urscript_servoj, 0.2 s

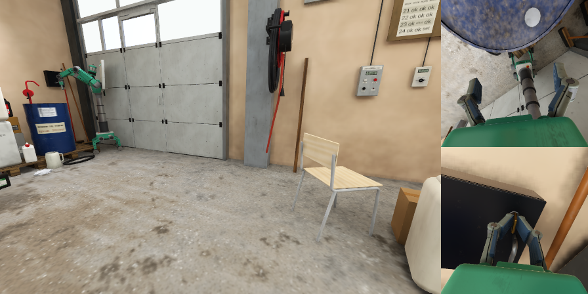R joints 128 19 -79 42 55 -11 -7, 576 -908 1621, 49 -87 0, -87 -49 2, 7. L joints 139 -9 29 77 -14 -63 34, 544 41 1252, 0 0 -100, 0 -100 0, 116. Torso joints 492. Base. Camera 326 4563 1068, -58 -78 -25, -80 60 0
servoj([2.2275, 0.3329, -1.3739, 0.7384, 0.9669, -0.1886, -0.1297]) # right
rq_move(240) # right
servoj([2.4263, -0.1532, 0.5123, 1.3487, -0.2497, -1.1029, 0.6018]) # left
rq_move(0) # left
set_torso([0.492])
set_base([0.000, 0.000, 0.0000])

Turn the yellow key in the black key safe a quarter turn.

servoj([2.2177, 0.2909, -1.4038, 0.7854, 0.9221, -0.1961, -0.1701]) # right
rq_move(255) # right
servoj([2.4278, -0.1499, 0.5118, 1.3528, -0.2502, -1.1006, 0.6004]) # left
set_base([0.000, 0.000, 0.0003])
